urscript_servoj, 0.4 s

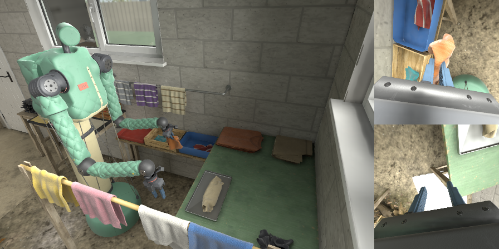R joints 18 7 0 93 7 -97 -90, 808 -312 937, 25 1 -97, 97 0 25, 47. L joints -5 4 -5 113 -21 -101 0, 577 313 879, 13 41 -90, 2 -91 -41, 12. Torso joints 945. Base. Camera 1359 -1054 1974, -36 77 -53, 92 39 -6
servoj([0.3148, 0.1211, 0.0078, 1.6317, 0.1263, -1.6929, -1.5734]) # right
rq_move(147) # right
servoj([-0.0879, 0.0778, -0.0852, 1.9759, -0.3684, -1.7644, -0.0054]) # left
rq_move(226) # left
set_torso([0.945])
set_base([0.000, 0.000, 0.0000])

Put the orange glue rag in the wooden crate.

servoj([0.3159, 0.1210, 0.0073, 1.6285, 0.1257, -1.6919, -1.5733]) # right
servoj([-0.2465, 0.0445, 0.0113, 2.0551, -0.4923, -1.6798, -0.0913]) # left
rq_move(241) # left
set_base([0.000, 0.000, 0.0001])
